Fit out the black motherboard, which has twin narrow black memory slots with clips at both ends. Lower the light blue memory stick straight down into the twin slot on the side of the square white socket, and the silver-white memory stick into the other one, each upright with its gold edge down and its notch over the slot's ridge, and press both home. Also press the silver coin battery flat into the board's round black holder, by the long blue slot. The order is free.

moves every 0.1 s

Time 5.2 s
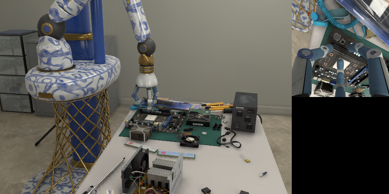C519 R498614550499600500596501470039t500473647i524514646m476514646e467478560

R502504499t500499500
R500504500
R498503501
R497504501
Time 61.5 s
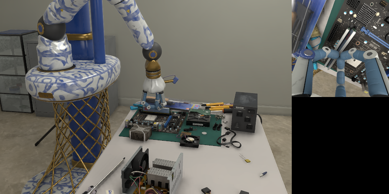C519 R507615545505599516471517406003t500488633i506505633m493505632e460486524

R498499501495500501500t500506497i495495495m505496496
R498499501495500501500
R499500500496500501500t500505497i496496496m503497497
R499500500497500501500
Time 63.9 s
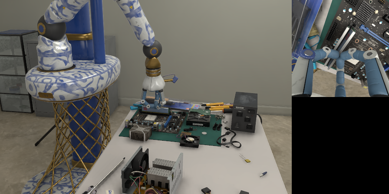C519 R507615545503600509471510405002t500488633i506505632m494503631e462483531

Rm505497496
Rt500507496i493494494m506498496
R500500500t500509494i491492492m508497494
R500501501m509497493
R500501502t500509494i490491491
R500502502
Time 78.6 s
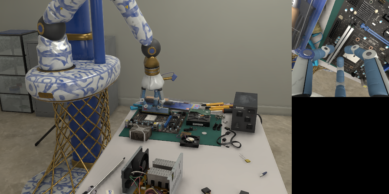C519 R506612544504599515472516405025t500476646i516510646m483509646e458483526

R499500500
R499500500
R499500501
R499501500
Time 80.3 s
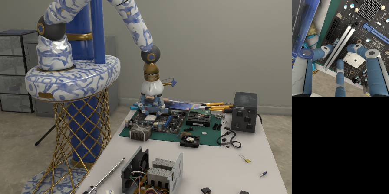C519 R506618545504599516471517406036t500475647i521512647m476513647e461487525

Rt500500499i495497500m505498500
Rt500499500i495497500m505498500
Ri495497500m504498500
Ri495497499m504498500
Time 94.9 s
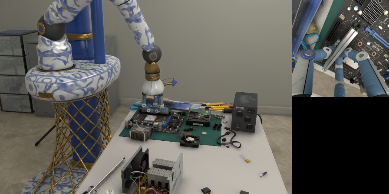C519 R506618545502599512480512403004t500480645i503500642m494500641e463487527

R501500501494490501500
R502499501493489501500
R501499501493490501500i478484477
R501499501494492501500
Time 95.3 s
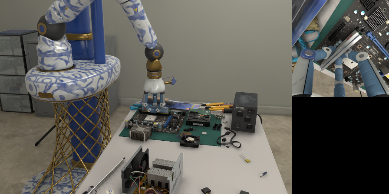C519 R506618545500600504493504400004t500480645i502501642m493499641e466485534

R501500500496495500500
R500500500
hold
hold
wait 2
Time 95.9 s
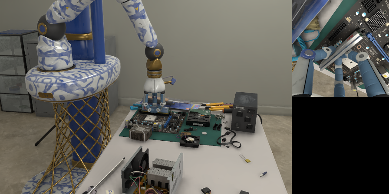C519 R507618545500600501497501400004t500480645i502501641m492499641e466485536

hold
hold
hold
hold
hold
hold
hold
Rm523487480
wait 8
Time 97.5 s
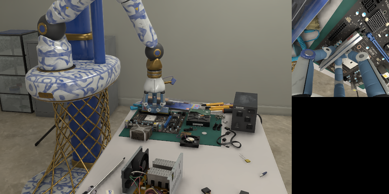C519 R506618545500600501497501400004t500480645i502501641m492499641e466485536

hold
hold
hold
hold
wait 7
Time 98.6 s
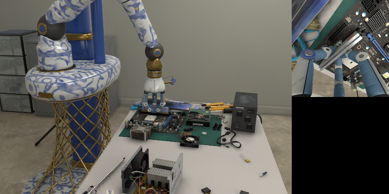C519 R506618545500600501497501400004t500480645i502501641m492499641e466485536

hold
hold
hold
hold
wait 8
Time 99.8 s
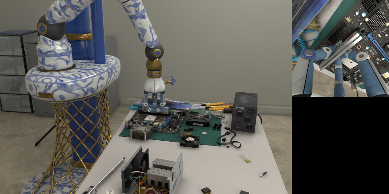C519 R506618545500600501497501400004t500480645i502501641m492499641e466485536

hold
R501500500498496501500t500522488i481485480m521488482
R501500501497491501500t500519491i484487484m518490486
R501500501496490501500t500516492i487488487m516492489
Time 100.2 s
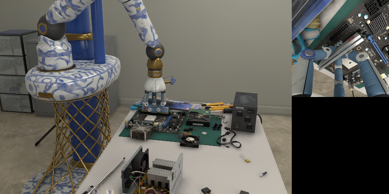C519 R507618545499600499503499400004t500480645i501502641m492499641e467485538

R501500501496490501500t500514494i489489490m514493491e503501506
R502500502496489501500t500513494i491489491m513493492
R501500501496490500500t500512495i492489492m513494492
R501501501497494500500t500511495i494489492m512494492
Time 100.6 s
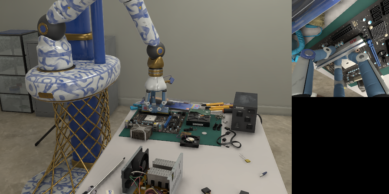C519 R507618545499600493518493402006t500480645i500503641m490498642e468485540

Ri495489493m512495493
R500501500t500510496
Ri496489494
Rm512495494
hold
Rm511495494
Rt500510496
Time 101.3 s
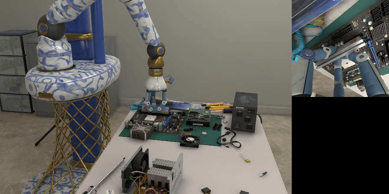C519 R507618545498600493519493402007t500480645i500503641m490498642e468485541

Ri497489494
hold
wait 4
Ri497488494
hold
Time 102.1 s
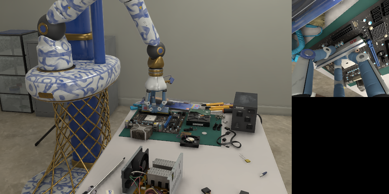C519 R507618545498600493519493402007t500480645i500503641m490498642e468485541

hold
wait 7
Ri498488494
hold
Ri498487494
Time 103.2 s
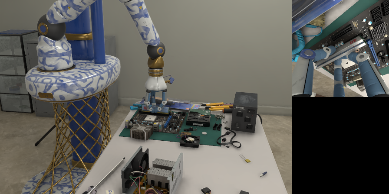C519 R507618545498600493519493402007t500480645i500503641m490498642e468485541

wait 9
Ri498487494
hold
hold
hold
hold
Ri498486494
hold
hold
hold
hold
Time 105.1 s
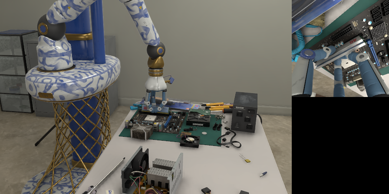C519 R507618545498600493519493402006t500480645i500503641m490498642e468485541

R499501500500506499500t500506498i502494497m503496497
R498501500501513499500t500501500i507501500m493498500
R498501500502516499500t500499500i508502500m491499500
R498500499503516500500t500498500i508502501m491499501
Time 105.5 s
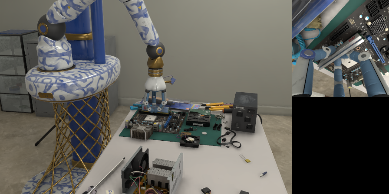C519 R507618545498600495504495400011t500479645i503505641m486499642e468485541

R498500499502516500500t500497500i506501501m495500500
R498500500502516500500t500497500i503501501
R498499500502516500500t500492501i510505503m492506502
R499499500503515500500t500492501i514508504m491511503
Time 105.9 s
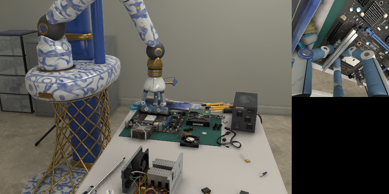C519 R506618545497600499480498402022t500474646i510506642m481501643e467484540

R499499500502510500500t500495501i514507504m491513504
Rt500500501m497509502
Rt500503500m500504501
R500498500t500504500m502501500
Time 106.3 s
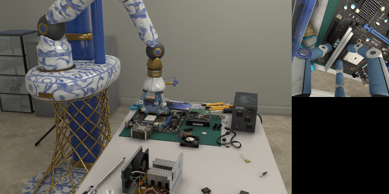C519 R506617545497600501471500404041t500471647i523513646m474513647e467484539

R500496500
R500494500t500502500i499500500m502500500
R500490500499499498500t500507500i494497500m507497500
R501488500499499497500t500503500i498499500m503499500
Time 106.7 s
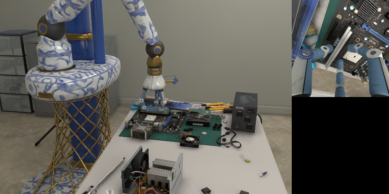C519 R506615545499600500472500404036t500475646i523513646m476512647e465482540

R501490500t500504499i495497499m506497498
R501493500t500507496i491495496m510495495
R501495500t500513494i484491492m517491492
R501495501t500499502i501501502m499501502
